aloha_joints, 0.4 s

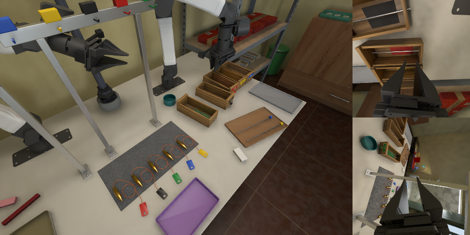R joints 88 -24 124 16 128 99, 143 78 1045, 64 69 -35, 13 35 93, 26. L joints -56 -4 114 65 94 23, 194 491 872, -1 11 -99, -98 18 4, 24. Camera 650 -97 1301, -54 41 -74, 62 78 -2
[-0.980, -0.067, 1.993, 1.129, 1.646, 0.404, 0.32, 1.537, -0.410, 2.159, 0.279, 2.232, 1.725, 0.35]

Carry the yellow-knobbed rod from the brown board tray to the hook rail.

[-0.754, 0.045, 1.883, 1.147, 1.703, 0.214, 0.32, 1.537, -0.410, 2.159, 0.280, 2.232, 1.725, 0.35]
